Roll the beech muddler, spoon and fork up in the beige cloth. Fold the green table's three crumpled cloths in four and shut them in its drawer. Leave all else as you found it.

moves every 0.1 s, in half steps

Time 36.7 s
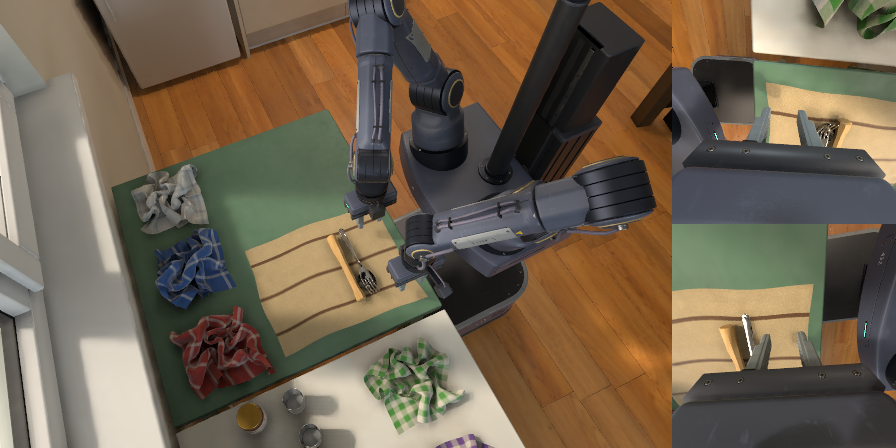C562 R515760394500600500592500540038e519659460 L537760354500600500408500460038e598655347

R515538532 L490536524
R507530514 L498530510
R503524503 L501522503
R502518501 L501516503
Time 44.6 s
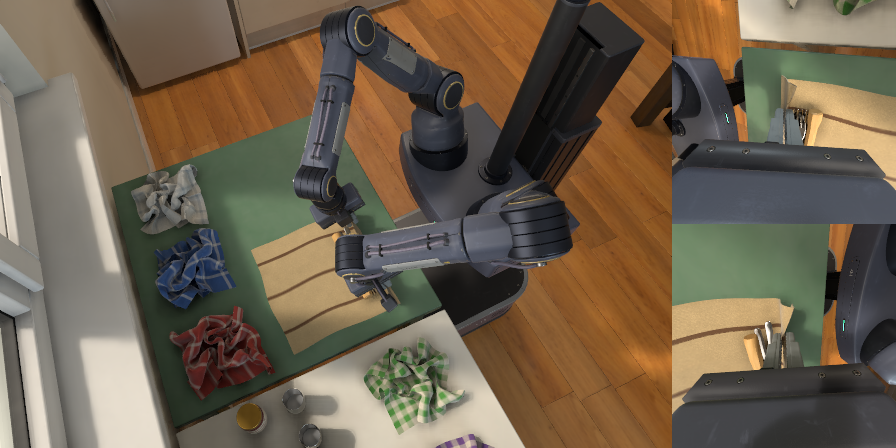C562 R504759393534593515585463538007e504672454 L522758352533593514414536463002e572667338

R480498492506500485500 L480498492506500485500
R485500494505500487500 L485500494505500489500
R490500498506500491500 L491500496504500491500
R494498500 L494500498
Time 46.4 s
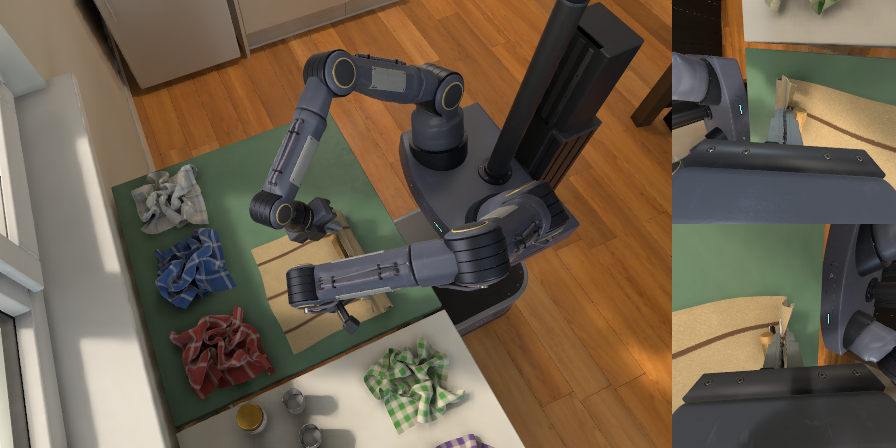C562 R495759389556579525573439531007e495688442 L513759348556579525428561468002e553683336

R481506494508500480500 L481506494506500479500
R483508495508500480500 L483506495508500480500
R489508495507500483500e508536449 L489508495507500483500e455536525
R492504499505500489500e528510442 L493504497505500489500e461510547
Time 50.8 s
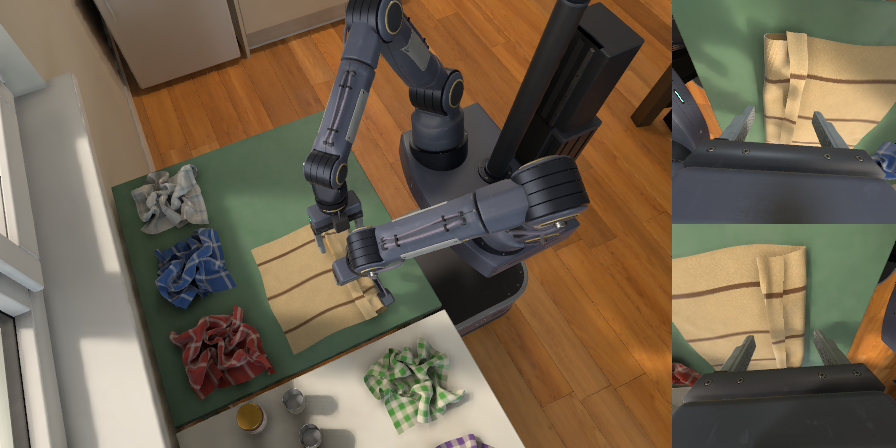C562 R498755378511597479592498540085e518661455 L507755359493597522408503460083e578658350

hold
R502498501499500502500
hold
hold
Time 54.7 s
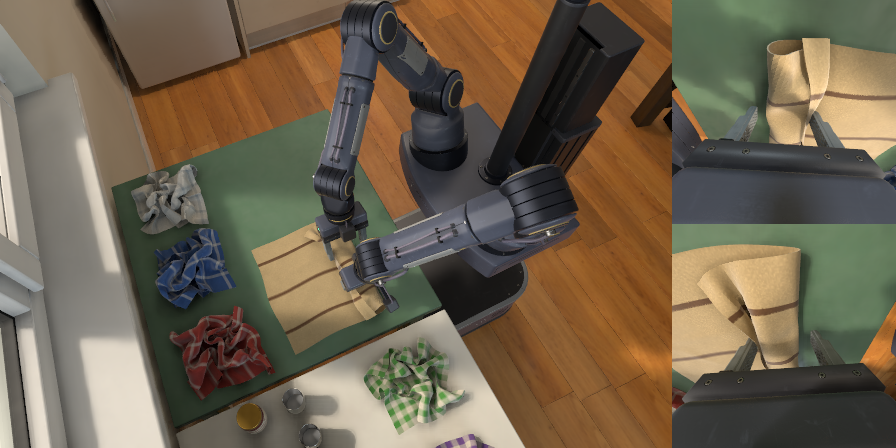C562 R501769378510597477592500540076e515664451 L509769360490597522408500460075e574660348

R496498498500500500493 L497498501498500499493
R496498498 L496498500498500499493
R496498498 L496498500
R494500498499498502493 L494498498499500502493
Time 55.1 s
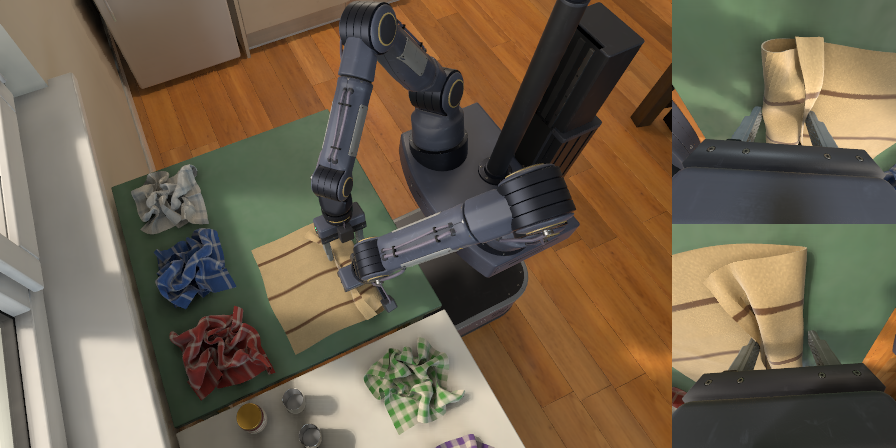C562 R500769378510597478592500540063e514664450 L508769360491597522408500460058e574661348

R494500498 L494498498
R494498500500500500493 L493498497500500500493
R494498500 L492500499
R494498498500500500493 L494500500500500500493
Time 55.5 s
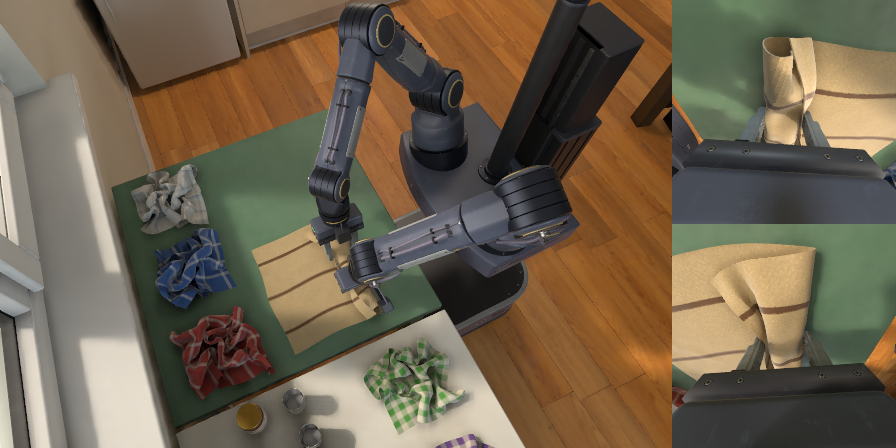C562 R499769377510597478591500540049e514665450 L506769359490597522408500460046e572661348

R494498498 L496498498
R496498498500500500493 L498500499500500500493
hold
R502500501500500500493 L502502501500500500493
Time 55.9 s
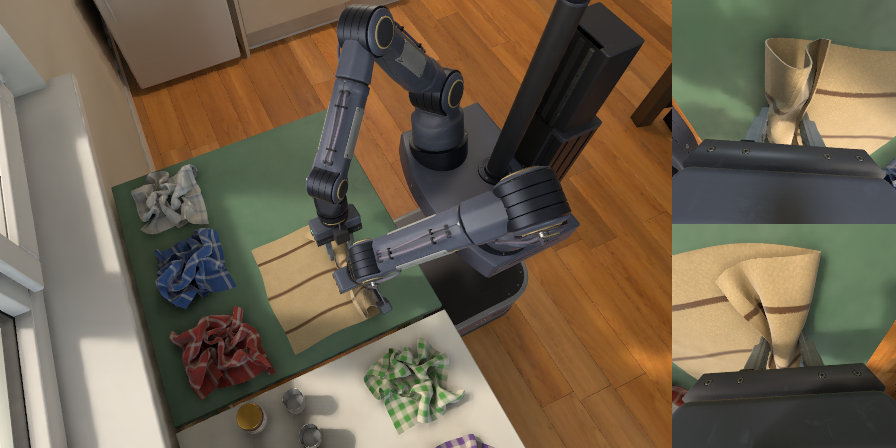C562 R498769377510597478591500540036e513666450 L506768359490597522408500460041e572661348

hold
R501500503499500502493 L502502501500500500493
hold
R502498501500500500493
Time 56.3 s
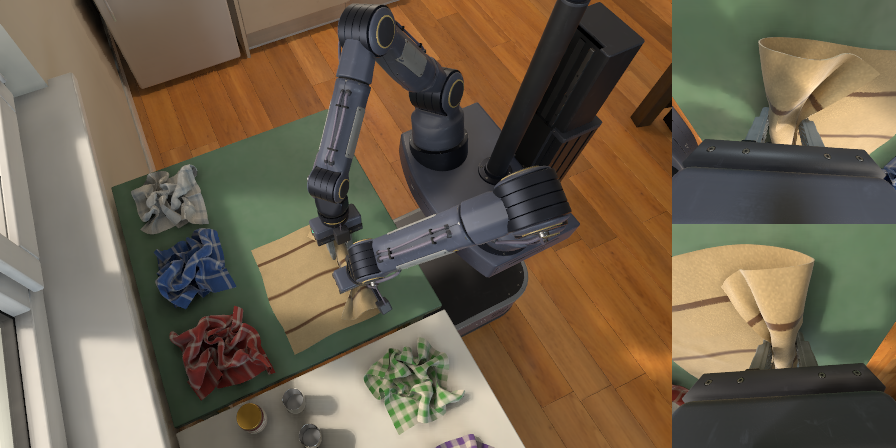C562 R498769377509597478592500540030e514665450 L505768359490597522408499460040e572661348

hold
L504502502500500500493
R501498503500498500493
hold
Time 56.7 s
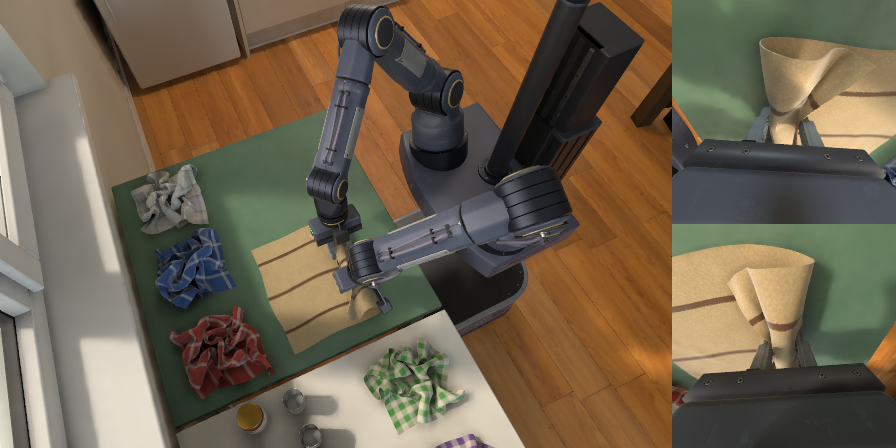C562 R498769377510597478592500540030e513666450 L506768359490597522408499460040e572661348

hold
hold
hold
hold
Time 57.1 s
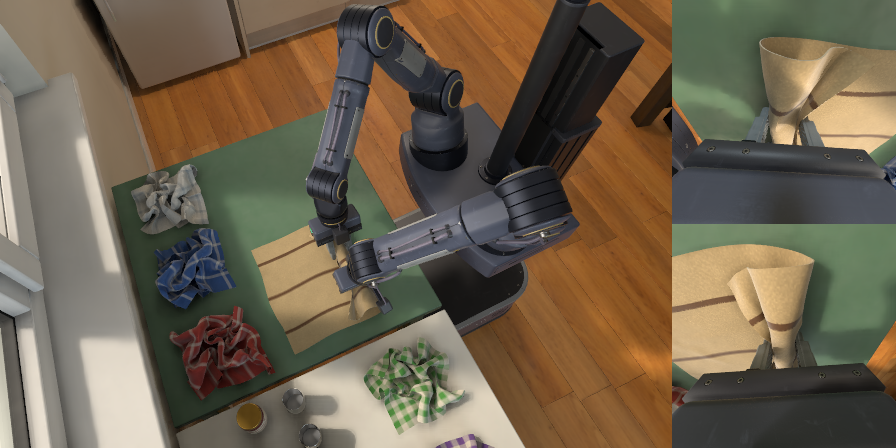C562 R498769377510597478592500540030e513666450 L506768359490597522408499460040e572661348

hold
hold
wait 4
R504498502500498500490 L503502499502500496490
R504496502502498496500 L504500500502500494500
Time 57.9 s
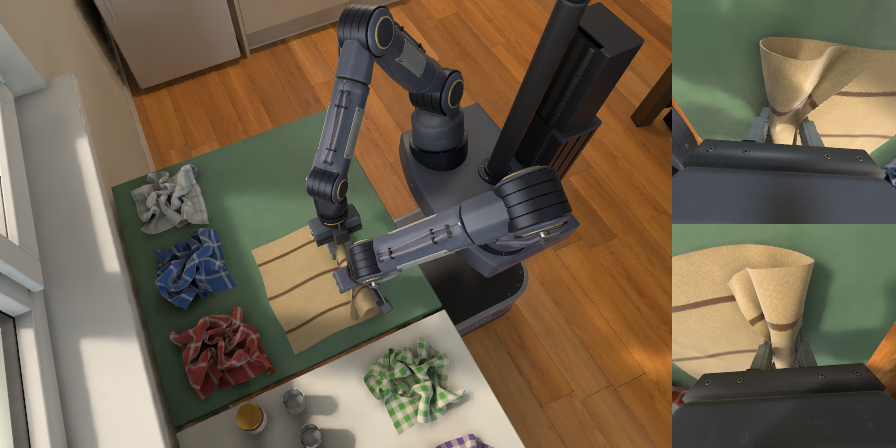C562 R498769377510597478592499540030e513666450 L506768359490597522408500460040e572661348

R505494504503500493500 L506498500504500491500
R507492505505500487500 L508494501506500485500
R510490506507498483500 L510492502506500479500
R512490507508498480500 L512490503507500477500
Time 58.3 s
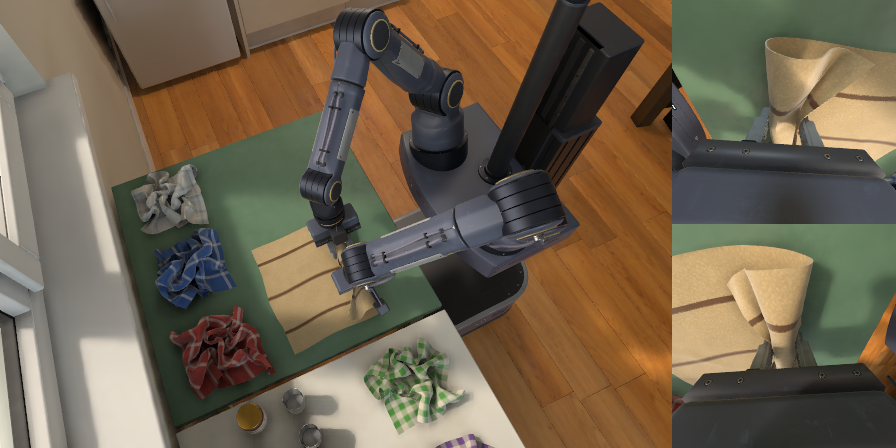C562 R499767377519596482591489540029e511667449 L507767359499596526409510460039e570663347

R512490507509498478500 L514490503511500474500
R514490508510498476500 L514490503511500474500
R514490508511498474500 L512490503511500472500
R514490508509498473500 L512490503509500473500e462520502
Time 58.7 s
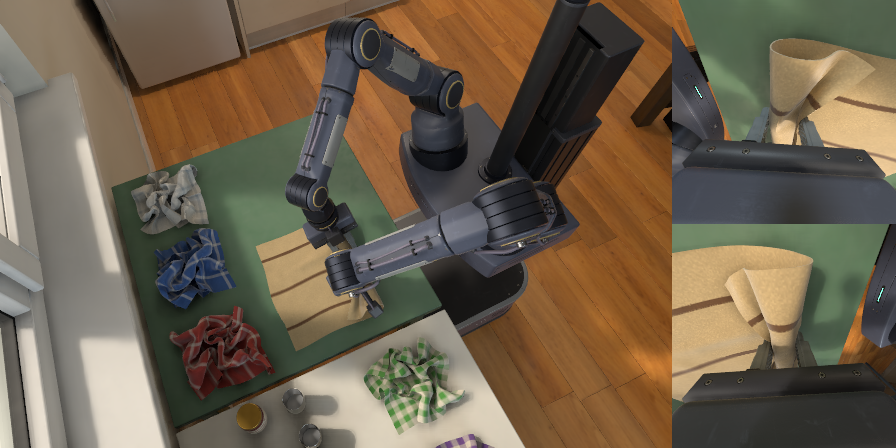C562 R501766378534593488588473538030e507672447 L509766360514593533412527462039e564667346

R514492508508498475500 L514492503509500473500
R511492509510498476490 L514492503511500474490
R514492508509500478490 L514492503511500474490
R512492507510500476490 L514492502509500473490
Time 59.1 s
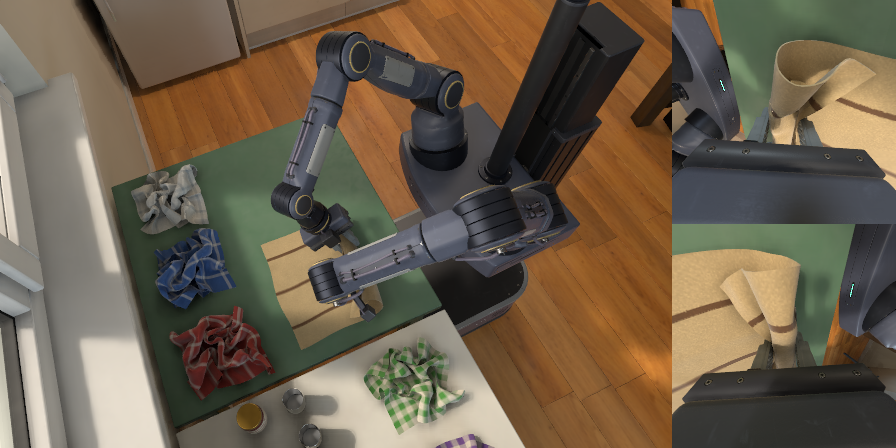C562 R504764379553585496580452535028e502677445 L511764361534585541420549465037e557671346

R511492509510498476500 L514492503509500473500
R512492507511498474500 L514494503511500474500
R512492507511498474500 L514494503511502474500
R512492507511498474500 L514494503511502474500
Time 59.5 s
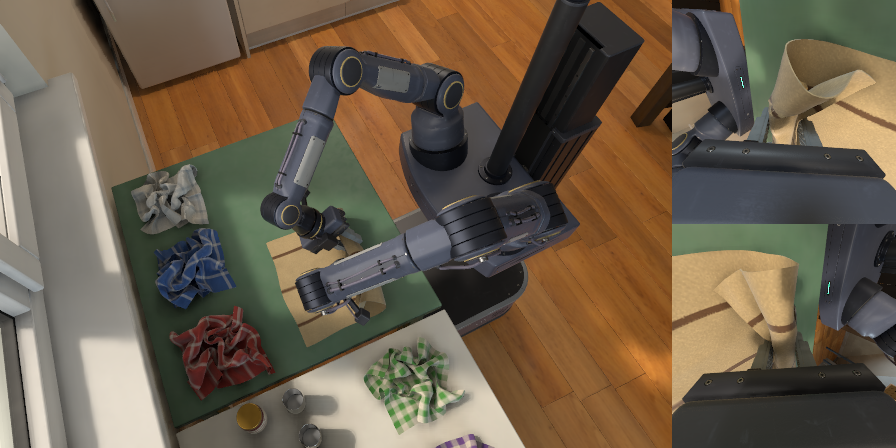C562 R506763380568574503570435531028e498684441 L514763362548574548430565470036e551677344

R511494509510500476500 L514494503511500474500
R511494509508500475500 L514494503511500474500
R510494506506498479500 L512494503507502477500
R509496506507498483500 L511496500506502481500
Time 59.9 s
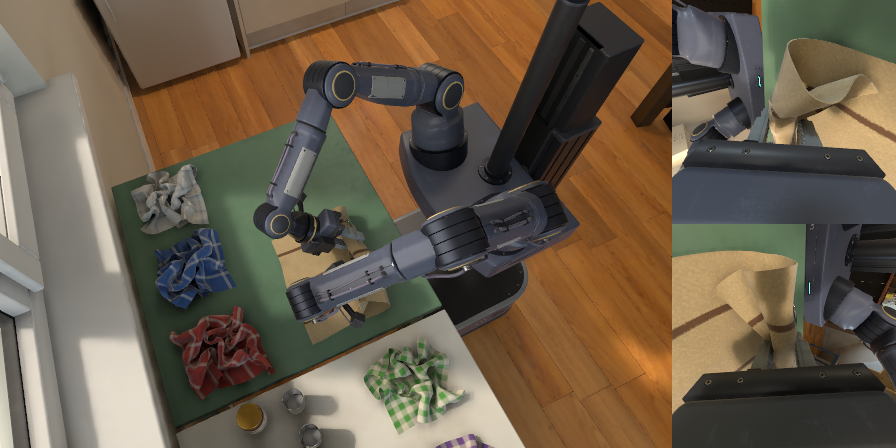C562 R508762381579561508557422525028e495691439 L516762363559561552442578475036e546683344

R507496505505498489500 L509496499505500487500
R505496504 L506498500504500491500
R502496505499500497500
hold
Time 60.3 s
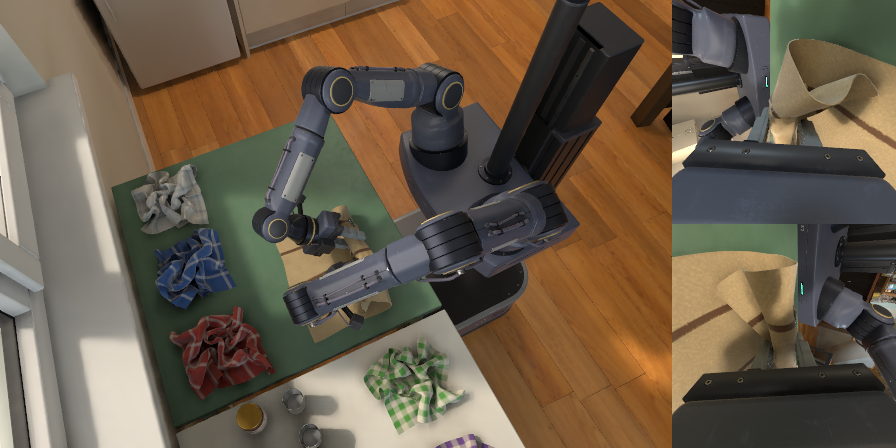C562 R509762382582556509553418523028e494693438 L517761364563556554447582477036e545686343

R501498503500498500500
hold
R501500503
hold
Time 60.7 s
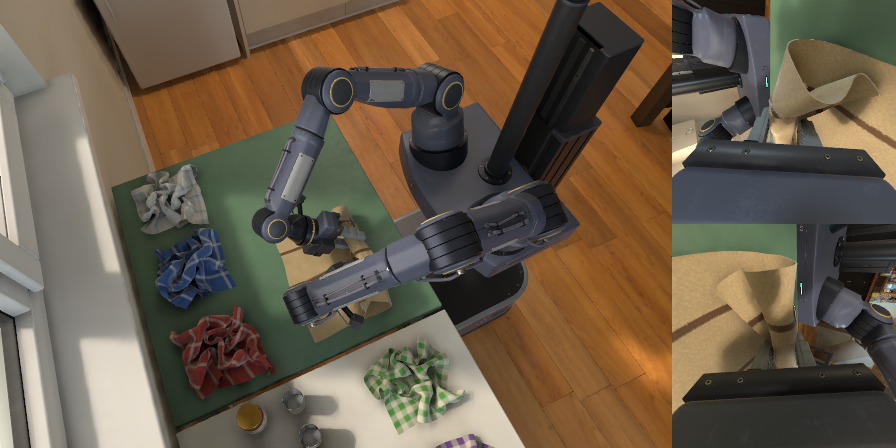C562 R509761382582556510553418523028e494693438 L517761364563556554447582477036e545686343

L503500499501500498516
hold
hold
hold
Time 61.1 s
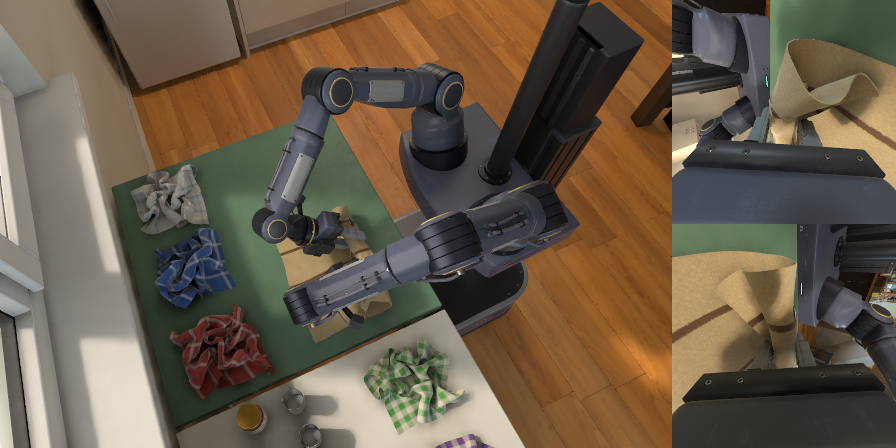C562 R509762382582556510553418523028e494693438 L517761364563555555448582477036e545686343

hold
L502498501
hold
L502498501500502500497
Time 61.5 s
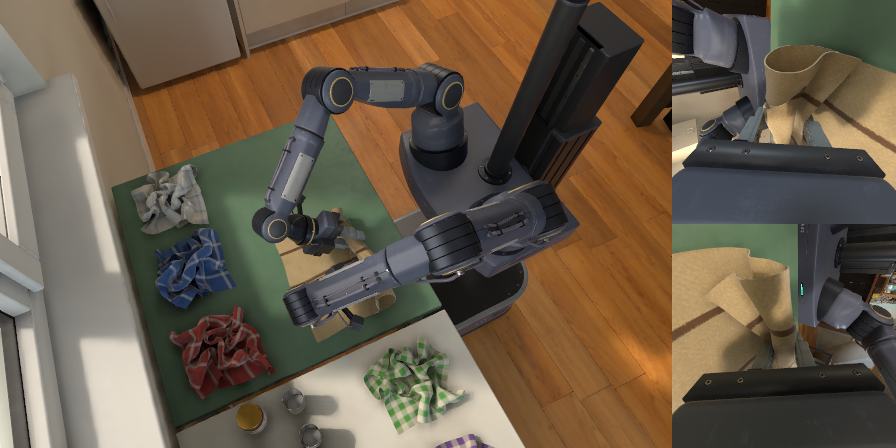C562 R509762382582556510553418523027e494693438 L517761363563555554448582477052e544686343

L502498501500502500490
L501498503500500500490
L501498503500500500505
L502500501499500502509
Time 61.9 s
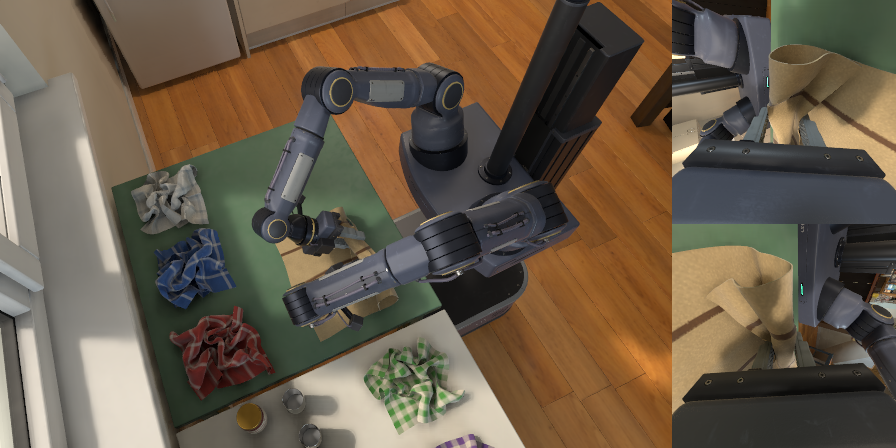C562 R509762382582556510553418523027e494693438 L517761363564555554448583478043e544686343

hold
hold
hold
hold
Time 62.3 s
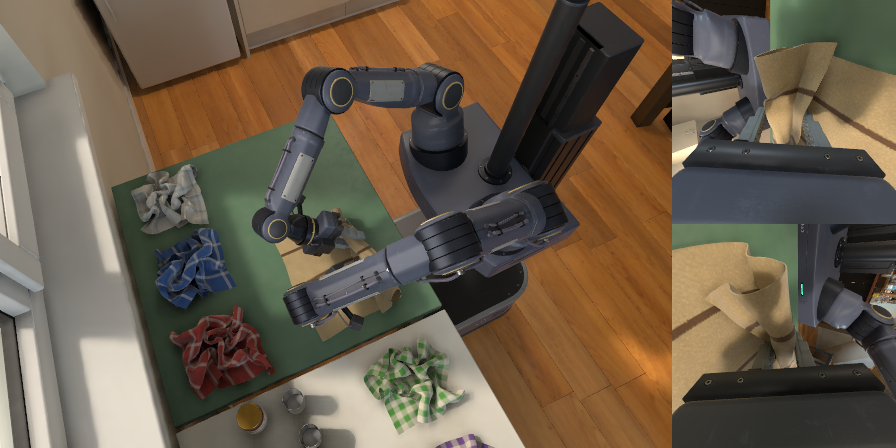C562 R509762382582556510553418523026e494693438 L517761363563555554448582477052e545686343

hold
hold
hold
L498496499
L494492498
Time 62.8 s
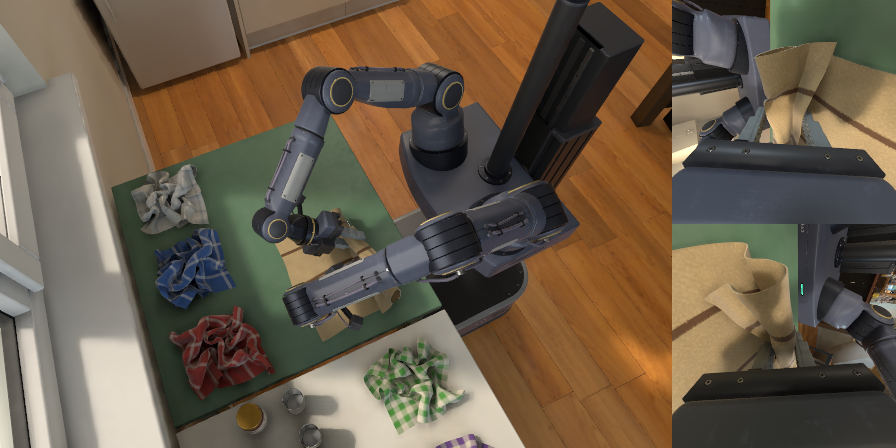C562 R509762382582556510553418523026e494693438 L517761363563555554447582477052e544686343

L489486495497500501500
L483482493496500505507
L481476488494500515500
L484474487490500524511
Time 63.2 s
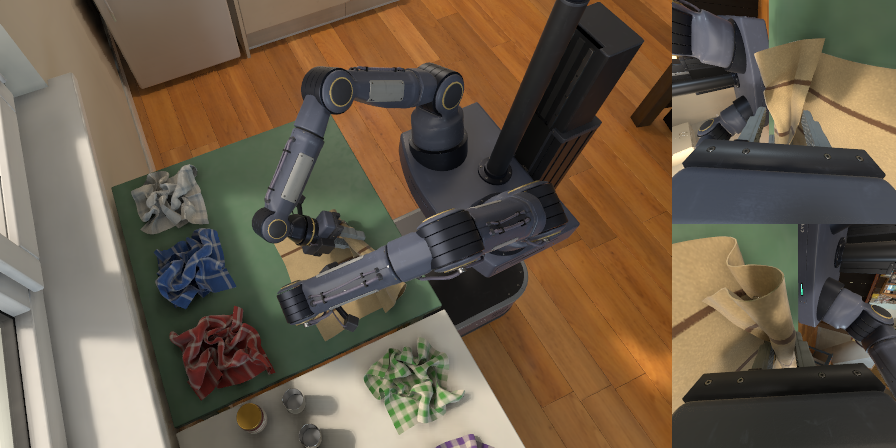C562 R509762382582556510553418523026e494693438 L513757360559562552442577474052e545684343

L489476489488500530500
L496480494486500533500
L501484498486500533500
L504488502487500531500e548452515
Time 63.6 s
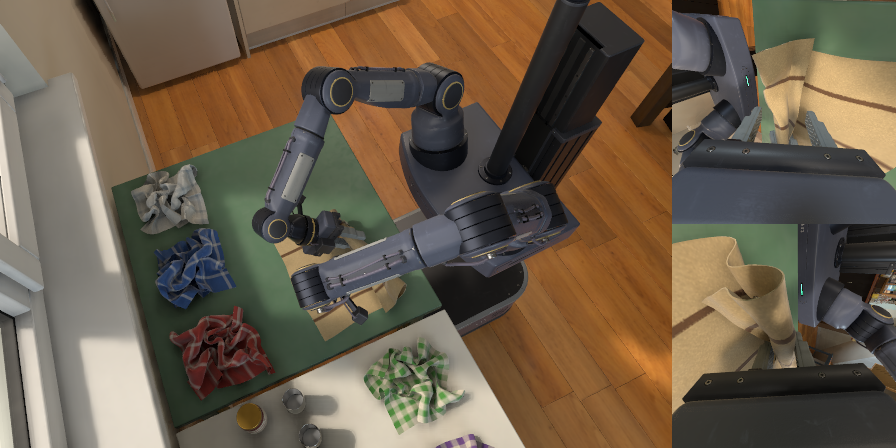C562 R509762382582556510553418523026e494693438 L512753359542579545426558467063e555673345

L502494501492500519500e524468525
Le498484532
Le485490537
L502500501500500500500e485494537
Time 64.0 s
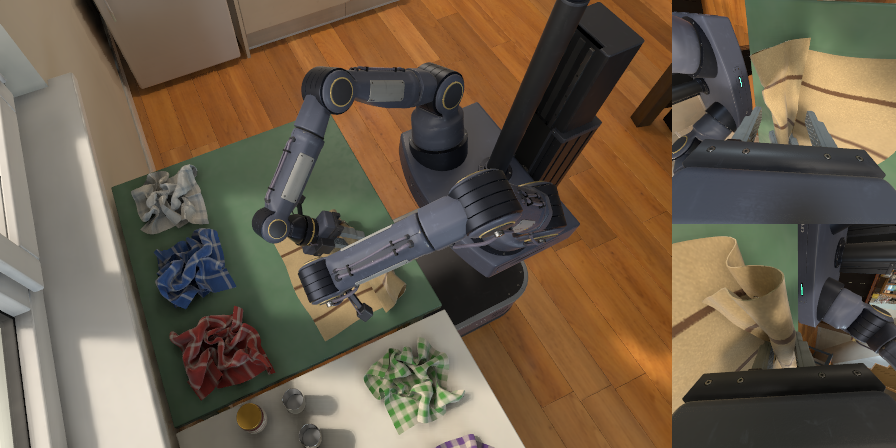C562 R509762382582556510553418523026e494693438 L512753359538582543423554466063e557668351

Le487496538
Le484498539
L503496503497500507507e499488534
L505494504492500520500
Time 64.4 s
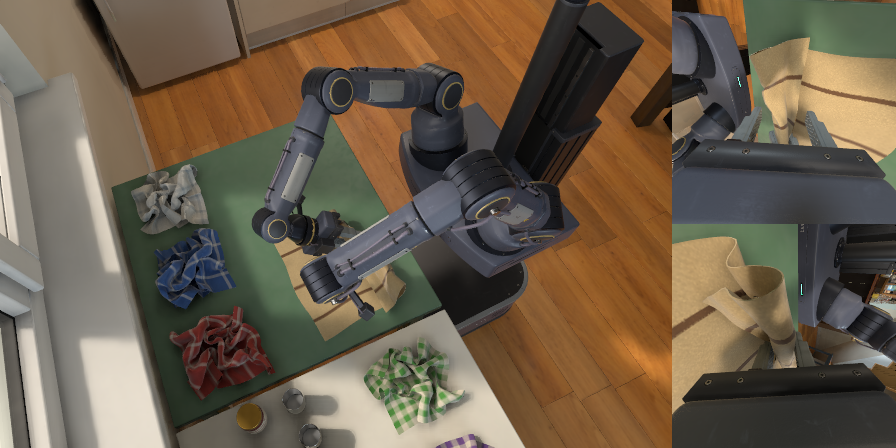C562 R509762382582556510553418523026e494693438 L512753359535584542421550465063e555666359

L509492504488500530500
L510492502486500533500
L509494504485500531500
L509494504485500531500
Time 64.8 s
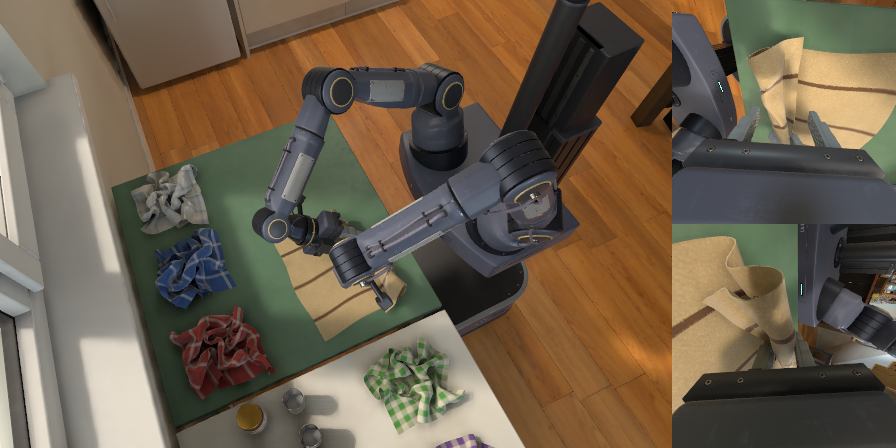C562 R509762382582556510553418523026e494693438 L514752360517593533413530461070e568658361

L509496506486500533500
L509496504486500533500
L509498504487500531500
L509498504487502531500
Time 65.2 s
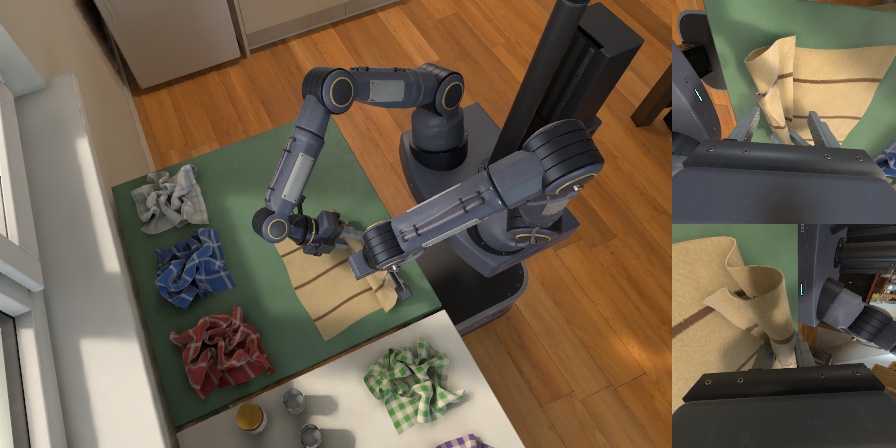C562 R509762382582556510553418523026e494693438 L515752361491597522408501460070e583652361

L509498506486502533500
L509500504486500533500
L509500504487498531500
L509500504485500531500
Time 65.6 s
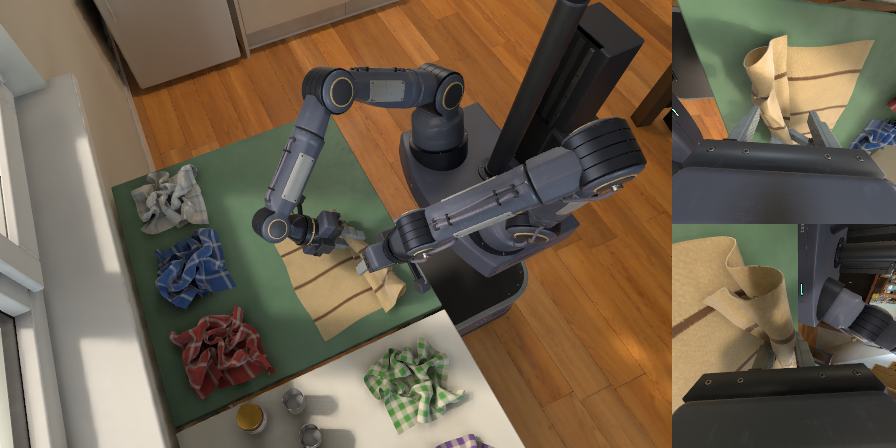C562 R509762382582556510553418523026e494693438 L517752361468594512411475461070e597650360

L509502506485500531500
L507502505487500531500
L505504504487500531500
L501506503487500531500
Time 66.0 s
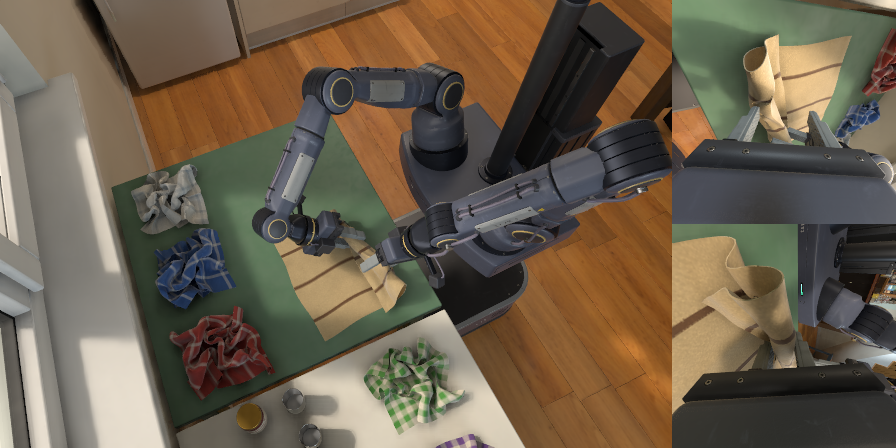C562 R509762382582556510553418523026e494693438 L518753362447585503420451465070e606650359

L497508503489500528500
L493512506491500522500
L493514506492500519500
L497508503495500513500
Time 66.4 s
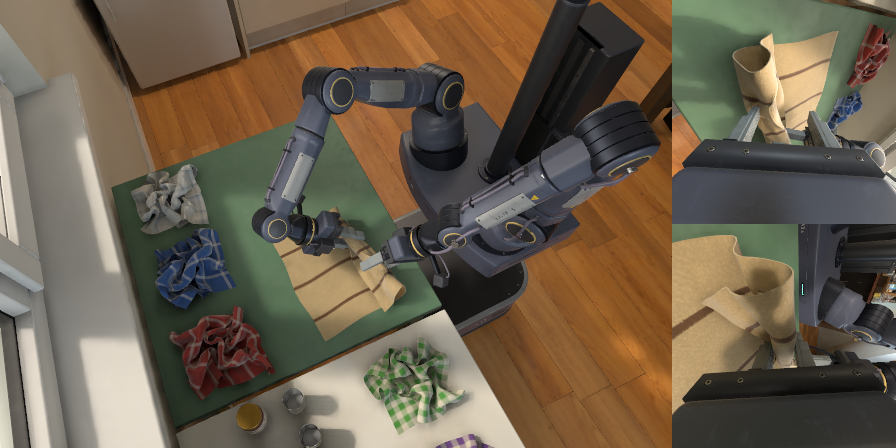C562 R509762382582557510554419523027e494693438 L517756362435576498428438469070e603649366

L497504501
hold
L498500499499500502500
hold
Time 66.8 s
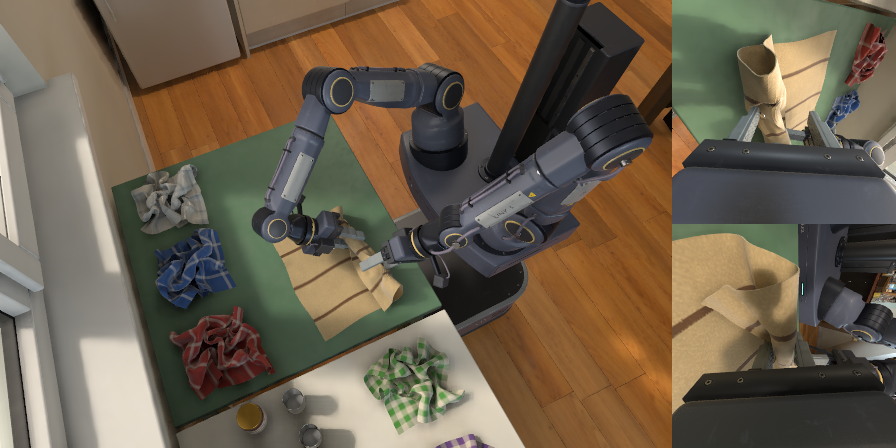C562 R509762382582557510553419523027e494693438 L516756362434575497429436470070e601648369

hold
hold
L500500500
hold
hold
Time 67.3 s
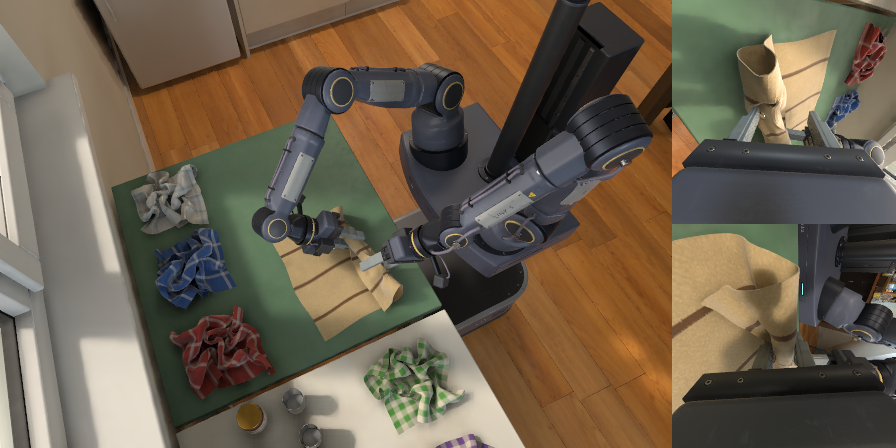C562 R509762382582557510553419523027e494693438 L516756362434575497429436470070e601648369

hold
hold
L504498502
L508498501501500498500
L512498503502500496500
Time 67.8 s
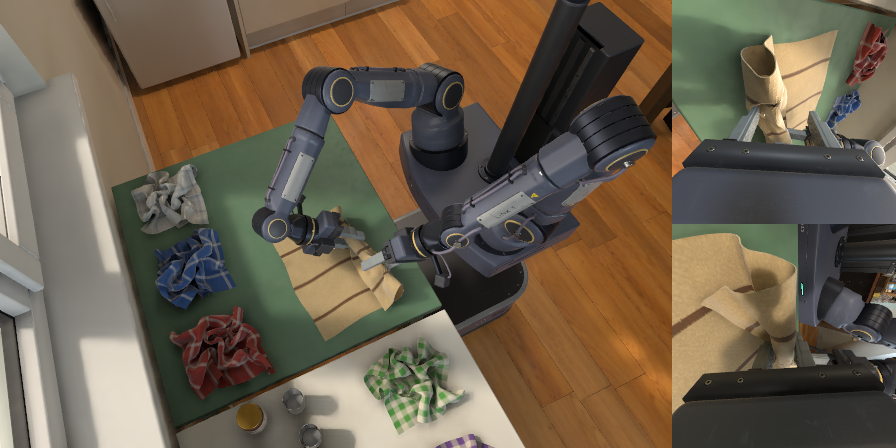C562 R509762382582556510553419523027e494693438 L517756363434575498429437470070e602648368

L516498504502498494506
L519496506503498493500
L519496506504500491500
L514500503505500489500
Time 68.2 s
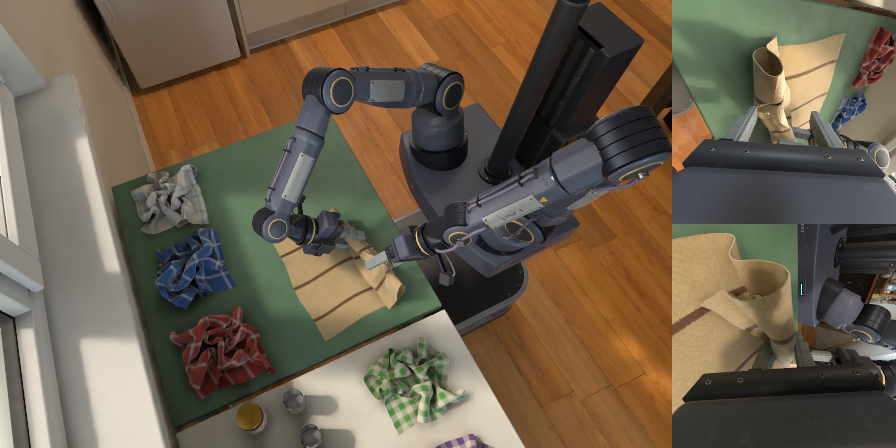C562 R509762382582556510553418523026e494693438 L520755363438578499426441468076e607649364

L506502502505500487500
L499506502506500485500
L495512502507500483500
L490518503507500483500
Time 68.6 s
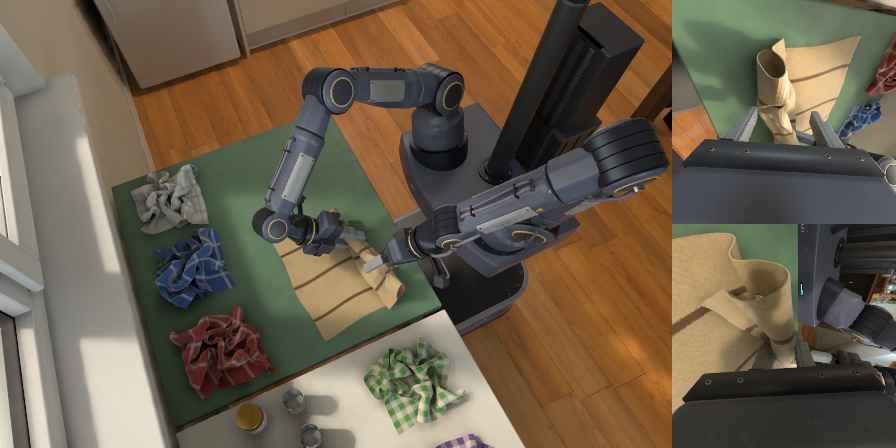C562 R509762382582556510553418523026e494693438 L520758363448585503419453464076e605650360

L490520503506500485500
L491520501505500487500
L493518501505500489500
L493518501504500491500
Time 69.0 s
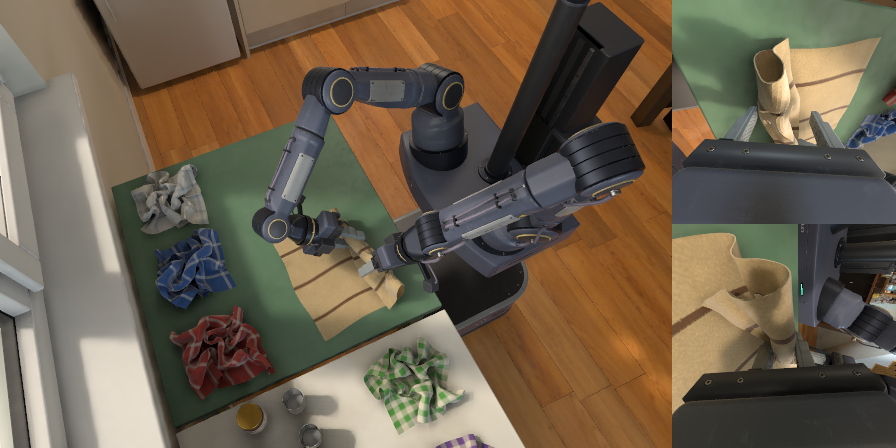C562 R509762382582556510553418523026e494693438 L518762363456590507415462463076e596651359

L493516501502500494500
L494514500502500496500
L496510500502500496500
L496506500
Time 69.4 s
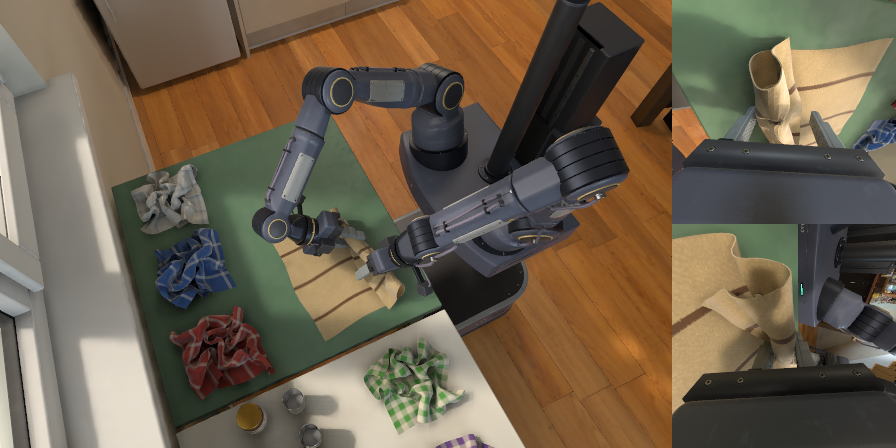C562 R509762382582556510553418523026e494693438 L516765363459591508414465462076e591652358

L498504499
hold
hold
hold
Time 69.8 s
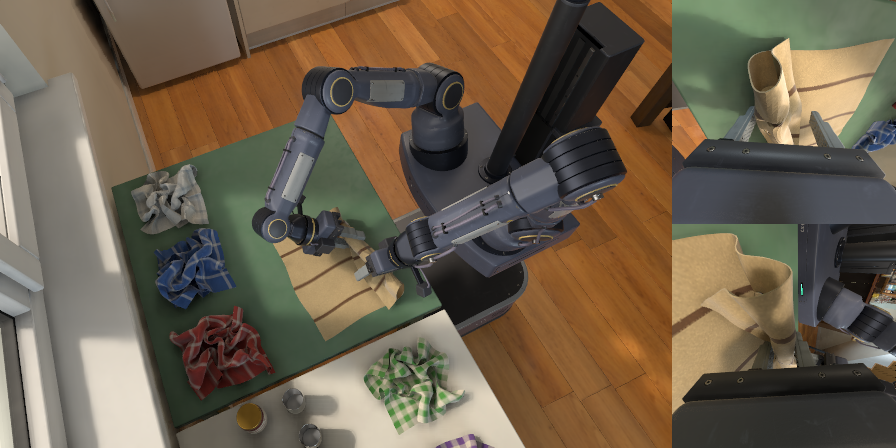C562 R509762382582556510553418523026e494693438 L516766363460591509414466462076e590652358

hold
hold
hold
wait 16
L501500503500502500503
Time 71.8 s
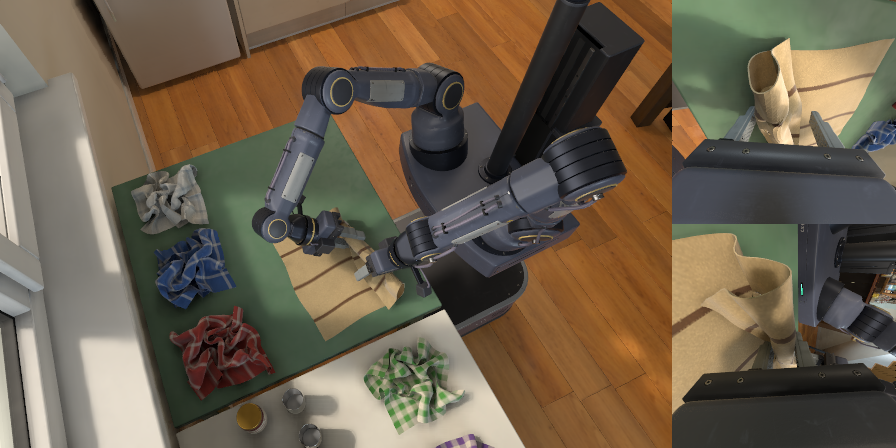C562 R509762382582556510553418523026e494693438 L516766363460591509414466462076e590652358

L501500503500502500503
L501500503500500500503
L506502502500500500496
L507502505
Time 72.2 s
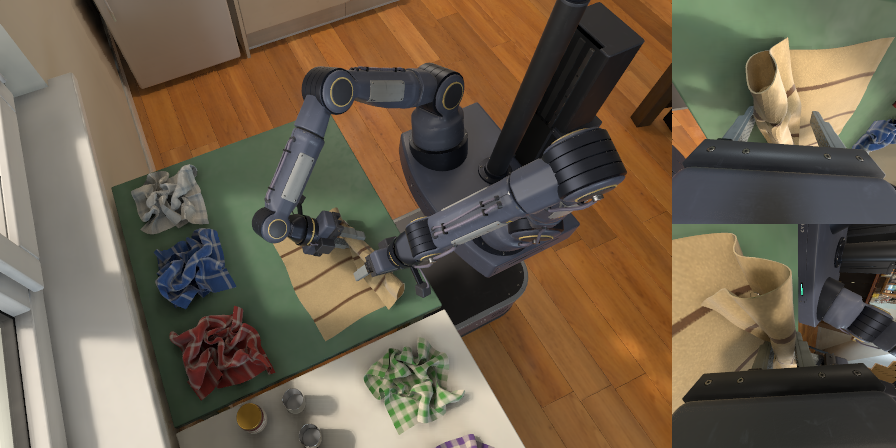C562 R509762382582556510553418523026e494693438 L516766363460591509414466463075e590652357

L507502505500500500495
L507504505
L507504503501500498495
L509504506
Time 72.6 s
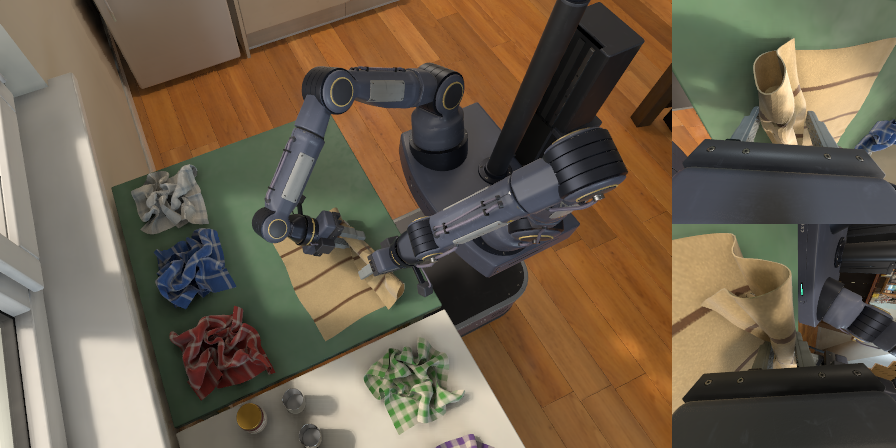C562 R509762382582556510553418523026e494693438 L517766364460591509414466463064e590652357

L507504505501500498495
L509506506502500496500
L507506503502500496495
L509506504502500494500
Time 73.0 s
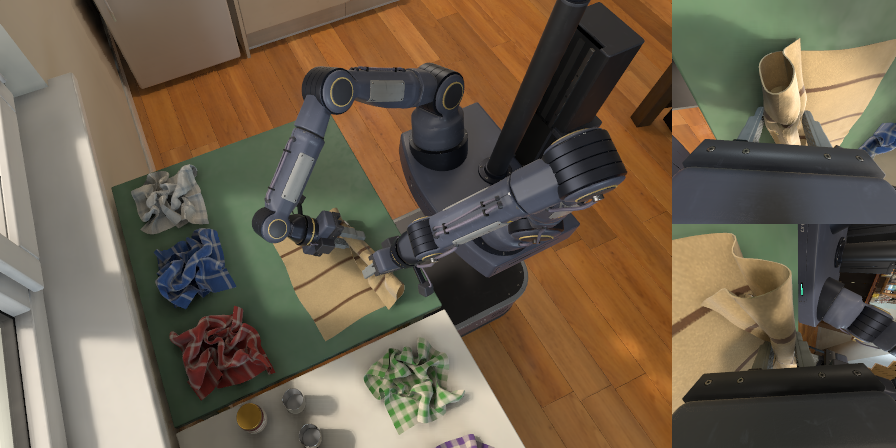C562 R509762382582556510553418523026e494693438 L518767364462592510413468463052e590652357

L506504502502500496495
L505504504
L501502503500500500495
hold
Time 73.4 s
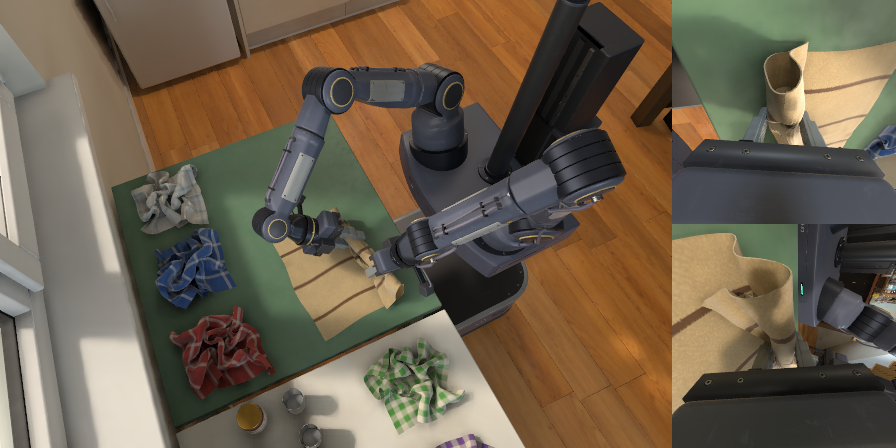C562 R509762382582556510553418523026e494693438 L519767365464593511412471462044e590652357

L497502501500500500495
Le493498508
L497500501499500502495
hold
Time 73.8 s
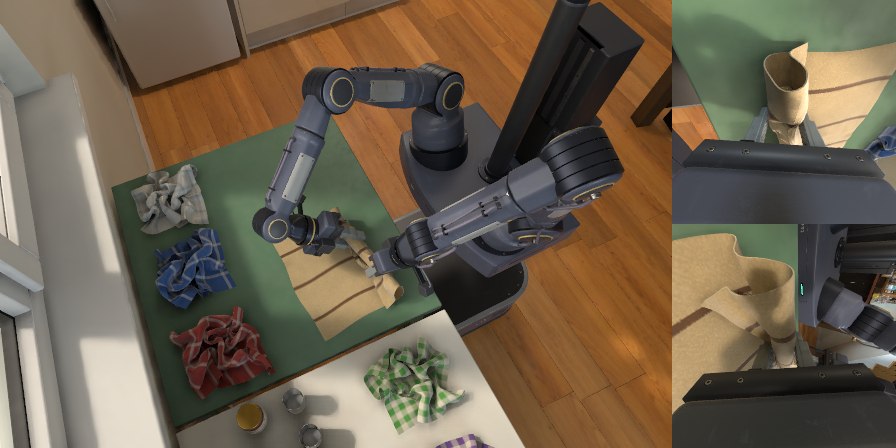C562 R509762382582556510553418523027e494693438 L519768364465593511412471462042e589652358

L502500501499502502505
hold
L502500501500502500505
hold
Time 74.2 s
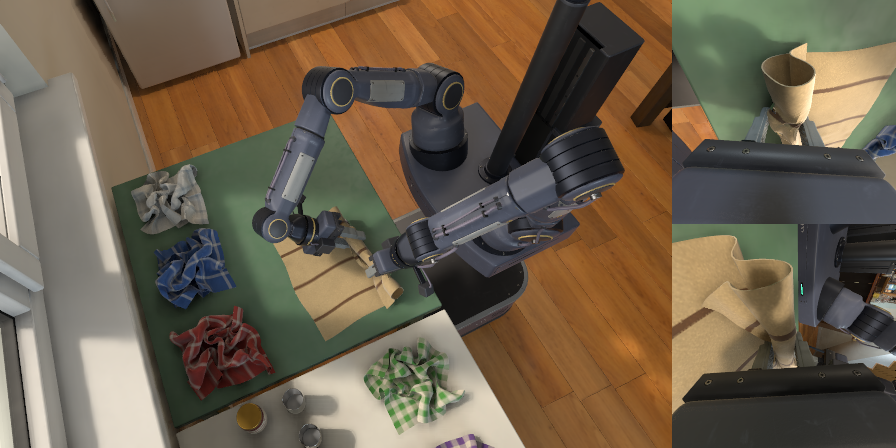C562 R509762382582556510553418523027e494693438 L519768364464593511412471462040e589652358

hold
L501500503498500499505
L501500503498500499505
hold
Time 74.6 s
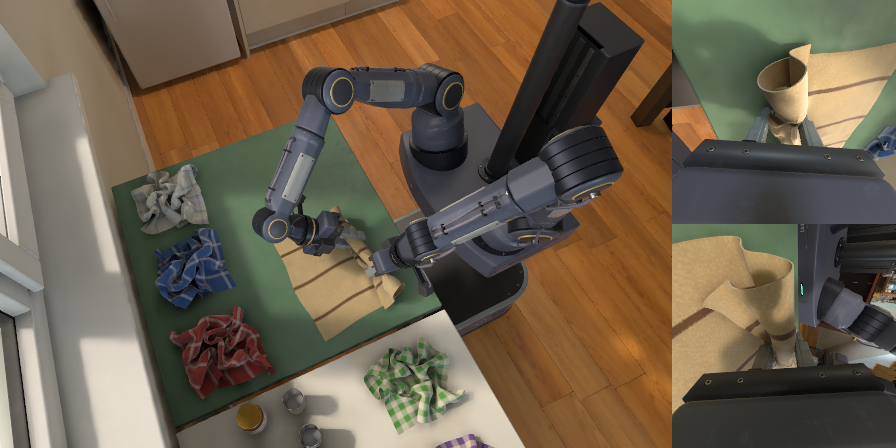C562 R509762382582556510553418523027e494693438 L519768364464593511412471462039e589652358

hold
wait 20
L501500503500502500505
R504498502
R506500502
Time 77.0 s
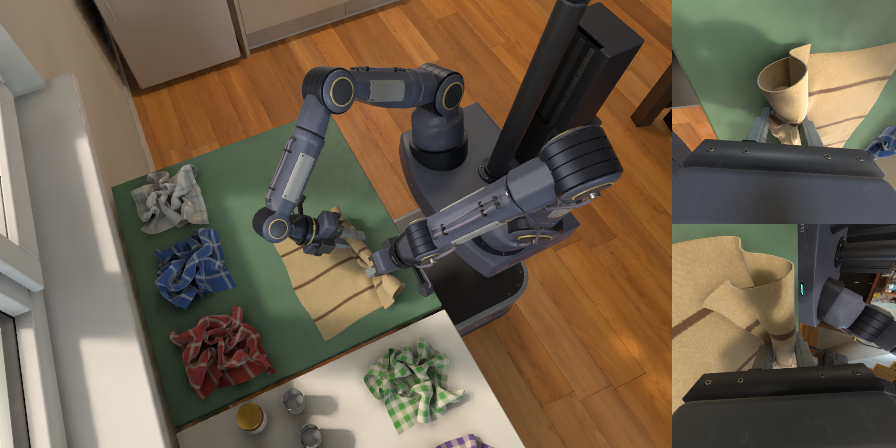C562 R509762382582556510553419523027e494693438 L519768364465593511412471462039e589652358

R507502503
R509506504497500497500
R511508505 L499500502499500502505
R511506505
